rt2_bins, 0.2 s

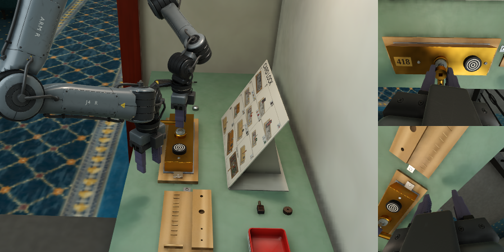R 169 -205 133, 0 0 -100, -64 -77 0, 50. L 252 48 119, 0 0 -100, -17 -98 0, 27. Base. Camera 288 -1109 849, -1 84 -54, 100 2 2

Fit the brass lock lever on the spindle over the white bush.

0 128 128 128 128 128 128 120 128 128 124 128 128 128 209 128 128 128
